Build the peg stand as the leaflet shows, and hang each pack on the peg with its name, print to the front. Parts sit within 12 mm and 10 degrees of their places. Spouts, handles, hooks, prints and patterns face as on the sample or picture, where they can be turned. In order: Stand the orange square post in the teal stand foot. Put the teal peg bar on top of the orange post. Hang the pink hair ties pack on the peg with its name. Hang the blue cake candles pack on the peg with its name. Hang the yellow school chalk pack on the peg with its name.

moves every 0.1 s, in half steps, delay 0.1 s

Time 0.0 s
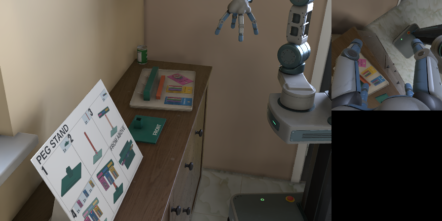C529 R587659730500600500505500400160t500407658i593500658m500593658r407500658e644603689

hold
E511493
E536478
E567458
E588445
E590444
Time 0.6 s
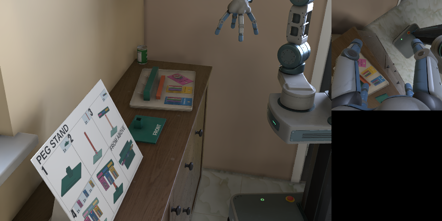C529 R587659730500600500505500400160t500407658i593500658m500593658r407500658e644603689

E570457
hold
hold
hold
hold
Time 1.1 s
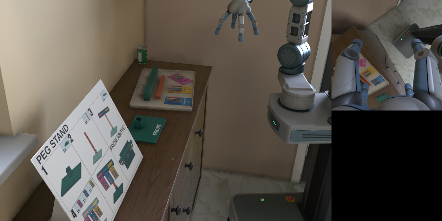C529 R587659730500600500505500400160t500407658i593500658m500593658r407500658e644603689

hold
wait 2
R489512498499508502500t500512500i488500500m500488500r512500500e494500491
R476526495499516504500
R466532494501522506500t500511500i489500500m500489500r511500500
R464532494502522508500t500510499i490500499m500490499r510500499
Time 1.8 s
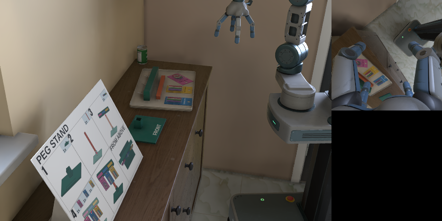C529 R582664729497600500495500400144t500419658i582500658m500582658r418500658e643603688

R462532495500522508500t500511499i490500499m500490499r510500499
R457530494499520506500t500511500i489500500m500489500r511500500
R453528492499520506500t500512500i488500500m500488500r512500500
R453524492499518506500t500513500i488500500m500488500r512500500
R453522492499516506500t500512500i489500500m500489500r511500500
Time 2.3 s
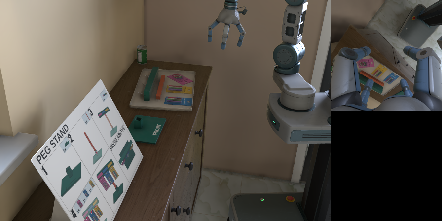C529 R571672727491600501476498403110t500437657i566500658m500566658r434500658e637603689

R453522492499516506500t500512500i488500500m500488500r512500500
R451520493499516506500t500512500i488500500m500488500r512500500
R451518493499516504500t500512500i488500500m500488500r512500500
R451518493499514504500t500511500i488500500m500488500r512500500
R451518491499514504500t500505500i489500500m500489500r511500500
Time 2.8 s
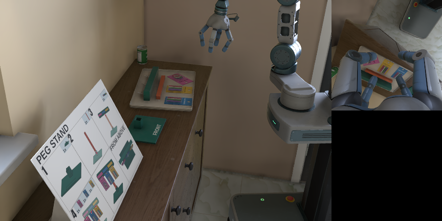C529 R557677725487599501462496407075t500455658i549500658m500549658r451500658e629604691

R451516493499514506500t500504500i495500500m500495500r505500500
R449516493499514506500
R449514491499512504500t500505499i494500498m500494498r506500498
R449514491499512504500t500501500i498500500m500498500r502500500
R449514491499512504500t500499500
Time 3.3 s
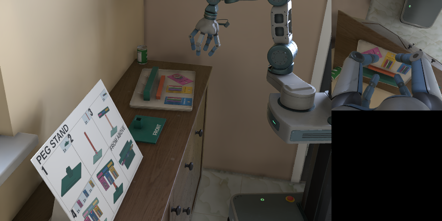C529 R544681723484599502451493413061t500461657i541500657m500541657r459500657e619605693

R451514493499512504500
R449514493497512505500
R449512491497512505500
R449512491499512504500
R449512491499512504500
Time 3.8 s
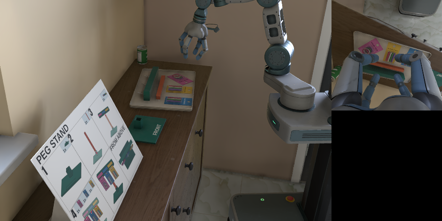C529 R530685721480598502442490419064t500459657i542500658m500542658r458500658e608607694

R449512493499512506500
R449512493497512505500
R449510491497512505500
R449510491499512504500
R449510491499512504500e466516504
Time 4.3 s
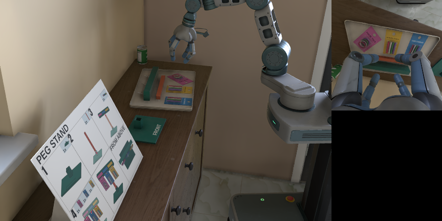C529 R516688719477597502434486426064t500459657i542500658m500542658r458500658e597610694

R449510493497512505500
R449510493497510505500
R449508491499510504500
R453508491499510504500
R462506495499510504500
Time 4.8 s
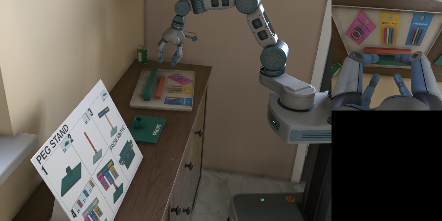C529 R502691717474596503427482434064t500459657i542500658m500542658r458500658e587614694

R475504498
R487502499499502502500
hold
hold
hold
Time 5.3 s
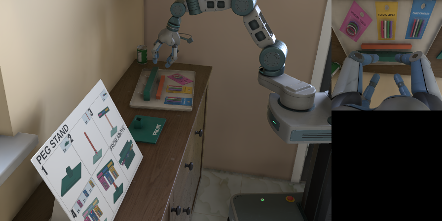C529 R499691717472596502426480436064t500459657i542500658m500542658r458500658e585615694

hold
R501524496t500505500i494500500m500494500r506500500
R500550490501500498500
R499568486t500505500i494500500m500494500r506500500
R496572484500502498500t500501500i498500500m500498500r502500500
R499572488t500505498i491500497m500491497r509500497
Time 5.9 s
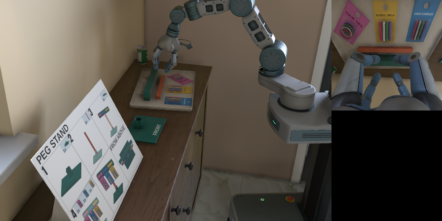C529 R499702715474596503425481436053t500464657i536500658m500536658r464500658e581618694

R498566492t500502500i498500500m500498500r502500500
R497560495t500504499i493500498m500493498r507500498
R496556499t500507498i488500496m500488496r512500496
R496546501t500500501i502500501m500502501r498500501
R496534501
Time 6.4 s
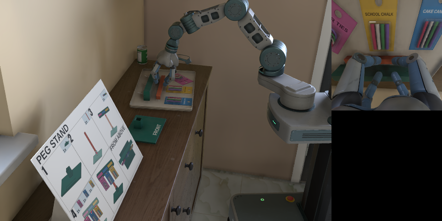C529 R498719713474597503425482437036t500470655i526500655m500526655r474500655e576622695

R498528500
R496524499
R498516500t500499500r497500501
Rt500504500i496500500m500495500r504500500
Rr505500500
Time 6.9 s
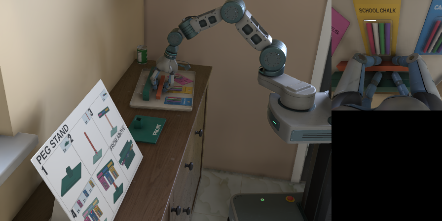C529 R497724713474596503425481437047t500468657i532500657m500533658r467500658e574624695

Rm500495500
Rt500503501i497500501m500495500r505500500
Rt500503501i497500501m500495500r505500500
Rt500503501i497500501m500495500r505500500
Rt500499500i501500500m500498499r501500499
Rt500507497i489500495m500487494r513500494
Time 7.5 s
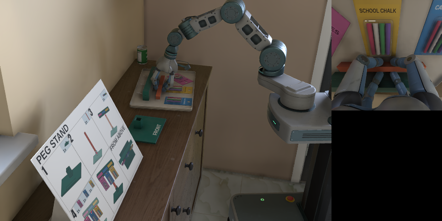C529 R497724713474597503425482437033t500474658i526500657m500526658r474500658e574624695

Rt500514493i478500489m500476488r524500488
Rt500520490i470500483m500469482r531500482
Ri472500484m500472484r528500484
Rt500518491
hold
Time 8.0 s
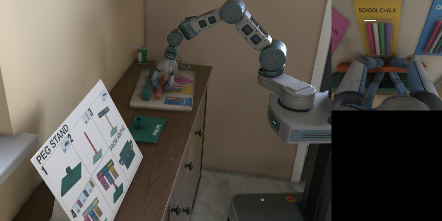C529 R497724713474596503425481437027t500476656i524500656m500522656r477500656e574624695

R500504498
hold
R500500498
R506480499
R511456495500498502500
R511438485506492507500t500515493i475499487m501476487r524499487
R506436474509482512500t500511495i481499491m501482491r518499491
R498446464514476517500t500514494i478499489m501479489r521499489e546472479
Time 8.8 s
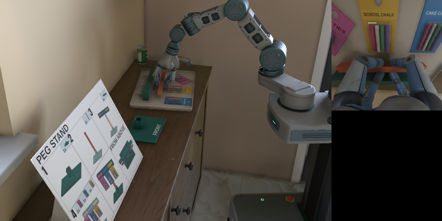C529 R499715711471595504428481433027t500476656i524500656m500522656r477500656e581618692

R492458459515474521500t500516493i475499487m501476487r524499487
R491462453517474521500t500518491i472499484m501473485r527499485
R490464449517474521500i472499484m501473485r527499485
R490466447519474520500i472499484m501473485r527499485
R490466447519474520500i472499484m501474485r526499485
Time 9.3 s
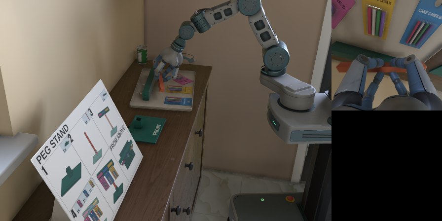C529 R496704699452587508450481415027t500476656i524500656m500522656r477500656e591612686

R486466442519474520500
R488468439520476522500i472499484m501474485r526499485
R487470437521476522500i472499484m501474485r526499485
R487472437523476521500i472499484m501474485r526499485
R485474434523478521500i472499484m501474485r526499485
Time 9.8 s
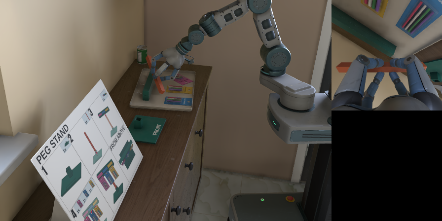C529 R492695684434574510474491404027t500476656i524500656m500522656r477500656e597609679

R485476434523478521500i472498484m501474485r526498485
R486476431523480521500i472498484m501474485r526498485
R486478431523480521500i472498484m501474485r526498485
R484480430525480521500i472498484m501474485r526498485
R484484432525482521500i472498484m502474485r526498485
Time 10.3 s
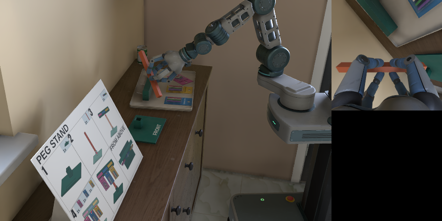C529 R488689665419557510494509401027t500476656i524500656m500522656r477500656e596608671

R484486432526484523500i472498484m502474485r526498485
R484488432526484523500i472498484m502474485r526498485
R485492434528484522500i472498484m502474485r526498485e469526448
R485496434528486522500i472498484m502474485r526498485
R487498437526488525500i472498484m502474485r526498485
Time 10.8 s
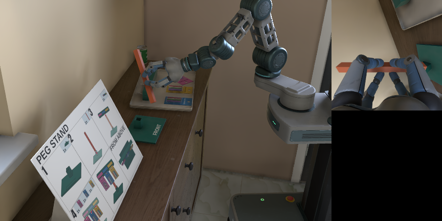C529 R483685647408537509505534406027t500476656i524500656m500522656r477500656e588613657

R485500434526488525500i472498484m502474485r526498485
R485504438528490524500i472498484m502474485r526498485
R486506442528492524500i472498484m502474485r526498485
R487510444528492524500i472498484m502474485r526497485
R488512447528492524500i472498484m502474485r526497485
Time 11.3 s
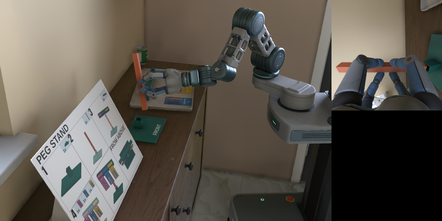C529 R479685631401514506504557418027t500476656i524500656m500522656r478500656e578626638

R490512459523494519500i472497484m502474485r526497485
R494510473516498515500i472497484m502474485r526497486
R497504486508498508500i472497484m502474485r526497486
R499502496i472497483m502474485r526497485
R500500502500500502500i472497483m502474485r526497485
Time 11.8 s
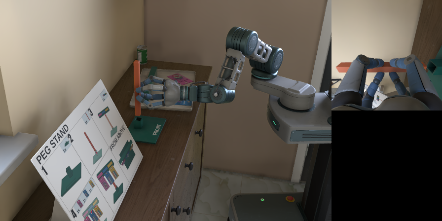C529 R477687622400500502499570428027t500476656i524500656m500522656r478500656e574636630

R500500500i472497484m502474486r526497486
Ri472497484m502474486r526497486
Ri472497484m502474486r526497486
Ri471497484m502474486r526497486
Ri471497484m503474486r526497486
R500502502i471497484m503474486r526497486
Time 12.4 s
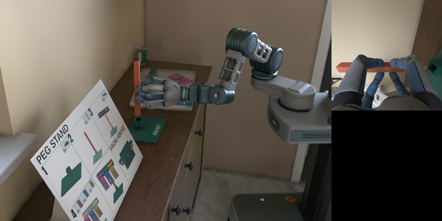C529 R477687622400500503498570428027t500476656i524500656m500522656r478500656e574636629

R503510503500502500500i471497483m503474485r525497486
R505520503500504500500i471497483m503474486r525497486
R505522503i471497483m503474486r525497486
R502520501i471497483m503475486r525497486
R502518501i471497483m503475486r525497486
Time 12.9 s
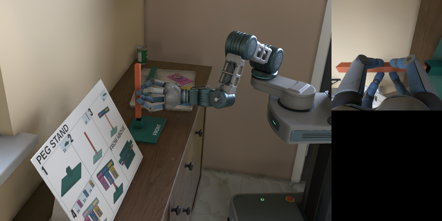C529 R478692623400500505497570428027t500476656i524500656m500522656r477500656e573640628

R500520500i471497483m503475486r525497486
R500532498i471497483m503475486r525497486
R500546500i472497484m503475486r526497486
R499562502t500516492i474500485m500473484r528500484
R499574504
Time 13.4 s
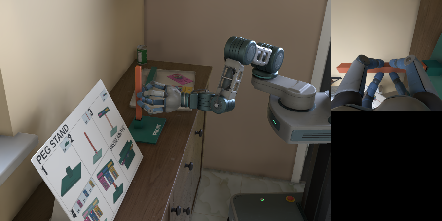C529 R479694622400496504494570429025t500479655i522500656m500522656r476500657e572646625

R497562505
Re537536543
Re537530545
Re537528545
hold
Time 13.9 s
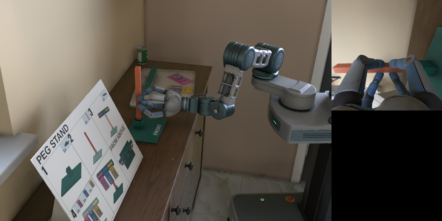C529 R479697622400496504494570429024t500479654i521500655m500522656r475500657e571649624

hold
hold
hold
hold
hold
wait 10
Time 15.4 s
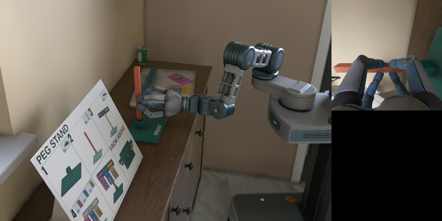C529 R479697622400496504494570429024t500480654i521500655m500522656r475500657e571648625

hold
hold
hold
hold
R501502504500500500500
hold
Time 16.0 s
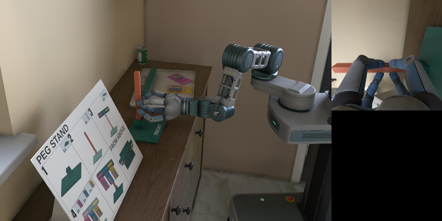C529 R478703623400499505496569428024t500480654i521500655m500523657r475500657e571651624

hold
hold
R500508502
R500516502500502500500
R502520501
R502518501500502500500
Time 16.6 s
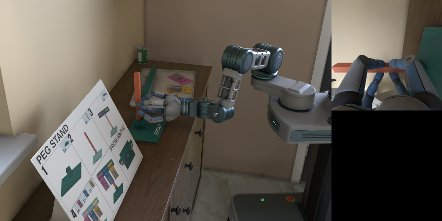C529 R478705623400499506495569428024t500480654i521500655m500523657r475500657e570653623

R502512500
hold
R500502500502500500500
hold
Rt500510495i481500490m500478488r523500488
Rt500503499i493500498m500492497r508500497
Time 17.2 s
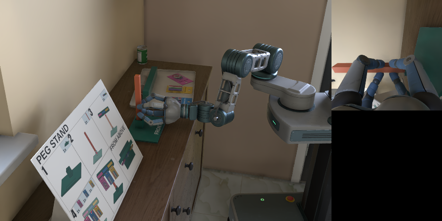C529 R479706623400499507495569428025t500480654i522500655m500523657r475500657e570655622

Rt500499500i501500500m500501500r499500500
R500502500t500497500i503500500m500503500r497500500
Rt500495500i505500500m500504500r495500500
Rt500487502i512500501m500511499r490500499
Rt500485502i514500501m500512499r489500499
Rt500490503i509500502m500508500r494500500
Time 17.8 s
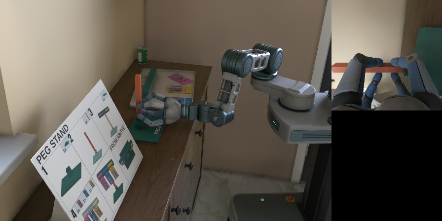C529 R479707623400499507495570428048t500467656i533500656m500534657r465500657e570655622

R504500499t500493501i508500501m500507500r494500500
R524500498t500494501i506500501m500506501r495500501
R544498502500500498500r495500500e553494525
R552496519499500486500i503500500e562460547
R548490540496500474500e550418554
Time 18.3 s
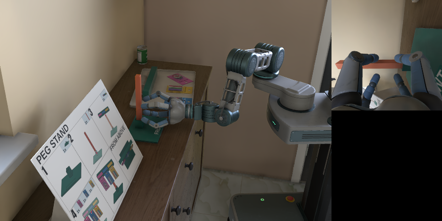C529 R486706624400503507497569428065t500458657i541500657m500542658r458500658e579652627

R537488551496500466500i501500500e535390564
R527488562497500462500
R524484577497500460500
R521482583497500460500
R520482588497502460500
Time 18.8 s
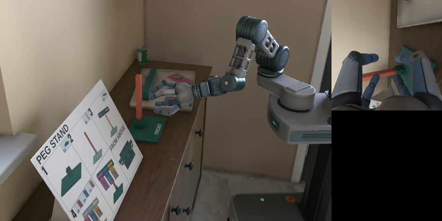C529 R494704642407536506520564426066t500458657i542500657m500542658r457500657e586623648

R518480594495502460500
R515480599495500460500
R513478602495500462500
R512476602495500462500
R510478604497498462500
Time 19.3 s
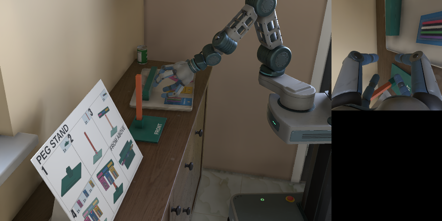C529 R499699668425566506539551423066t500458657i542500657m500543658r457500657e600608675

R509480607498498464500
R507482607496500464500
R506484605496500464500
R507486607498502464500
R509488607497502462500
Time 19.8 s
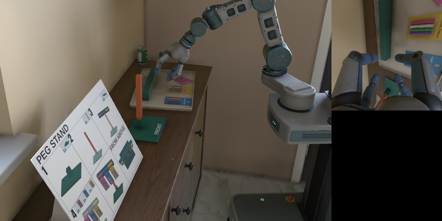C529 R502695697450587503553534423066t500458657i542500657m500543658r457500657e599609687

R508490605497502462500
R506494605497502462500
R506496605497502462500
R507498601497500462500
R508500595498500464500
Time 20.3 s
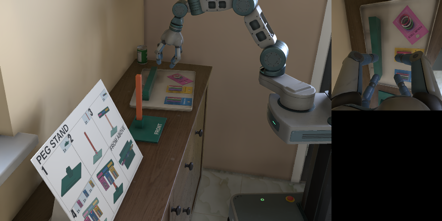C529 R504693725483599501561511421066t500458657i542500657m500543658r457500657e582619698

R508502576499502471500
R504502552499502480500
R502500524499502488500
R499500506
R500500498502500500500
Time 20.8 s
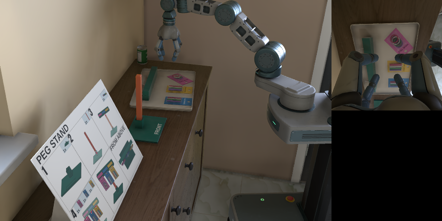C529 R506693737500600499561499421066t500458657i542500657m500543658r457500657e570630704

R500500498
hold
B501500500
B510500500
B525500500
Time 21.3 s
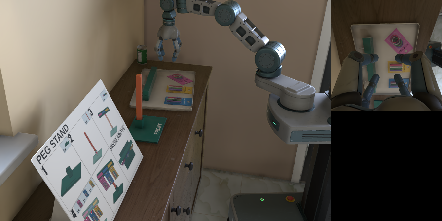C529 R505693737500600500561500421066t500458657i542500657m500543658r457500657e569630703

B537500500
B539500500
B531500500
R504496501 B516500500
hold
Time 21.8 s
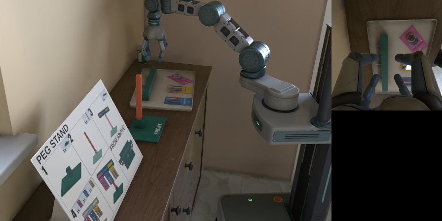C529 R488694736500600500561500421066t500458657i542500657m500543658r457500657e552630702

hold
hold
hold
hold
hold
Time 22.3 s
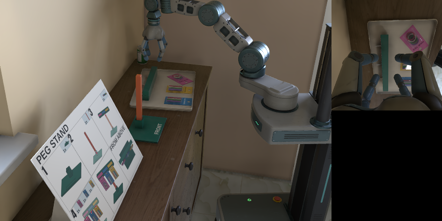C529 R488693736500600500561500421066t500458657i542500657m500543658r457500657e552630702

R497516486
R491536469
R485556454
R483568444500498500500
R486572448
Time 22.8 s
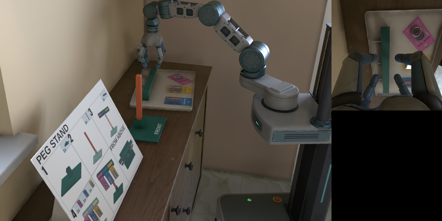C529 R486704727500600500562500421066t500458657i542500657m500543658r457500657e551629699

R490568459
R495566477
R498562490
R500554498
R500544500
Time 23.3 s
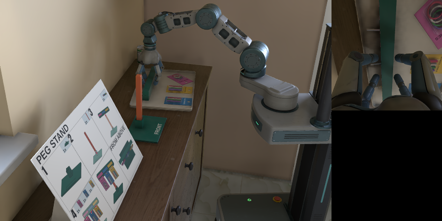C529 R484722721500600500562500421066t500458657i542500657m500543658r457500657e548633698

R500526500
hold
hold
Rt500505500i495500500m500494500r505500500
hold
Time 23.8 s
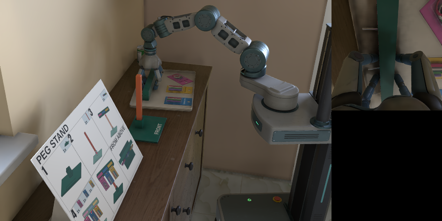C529 R484725721500600500562500421064t500458657i542500657m500542658r458500657e547634698

Rt500505500i495500500
Rt500505500i495500500m500494500r505500500
Rt500505500i495500500m500494500r505500500
Rt500505500i495500500m500494500r505500500
Rt500505500i495500500m500498500r505500500
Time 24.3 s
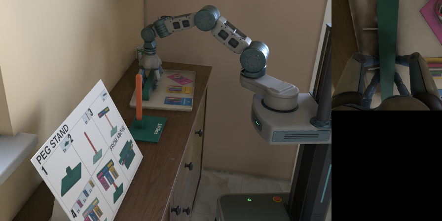C529 R484725721500600500562500421046t500467658i533500657m500533658r466500657e547634698

Rt500502500i495500500m500500499r505500500
Ri499500500m500497499r501500500
Rt500508496i487500495m500484494r512500495
Rt500516493i476500489m500473489r523500490
Rt500521490i469500484m500468484r531500484
hold
Rr529500485
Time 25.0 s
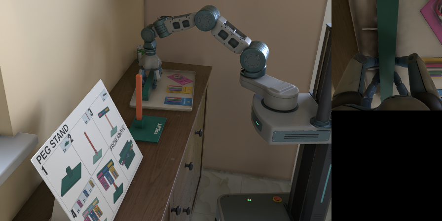C529 R484725721500600500562500421040t500470656i530500657m500529657r470500657e547634698

hold
Rt500519492
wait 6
R503472497
R507448496502502500500
R518442490502514500500
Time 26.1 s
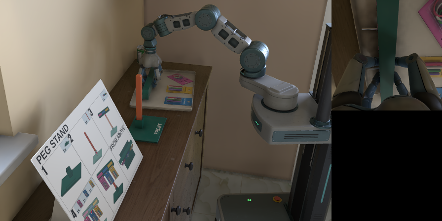C529 R485720721500600500561500421040t500470656i530500657m500529657r470500657e549631697

R525450482500526500500
R526460478500534500500
R528468477500538500500
R527472473500538500500
R525472474500538498500
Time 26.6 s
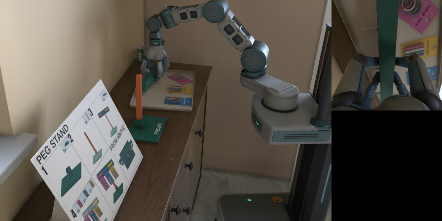C529 R492710715499600501535501406040t500470656i530500657m500529657r470500657e557622693

R522472472498538499500
R520472471498538500500e526480490
R520472471500538500500e526482488
R520470471500538498500
R515470468500538498500
